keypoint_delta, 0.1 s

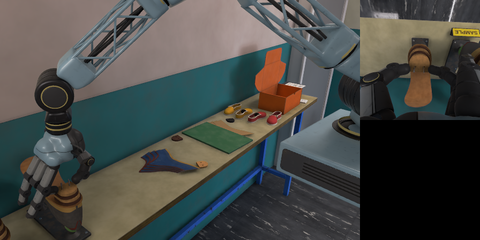R -299 494 694, -8 99 7, -66 0 -75, 40, tips 0 -34 158, 30 105 172, 0 29 160, -30 98 175. Camera 1468, 1 39 92, 100 -1 0

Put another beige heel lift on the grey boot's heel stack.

R499497500504499503498500496t500500499i500502499m500501500r500500500
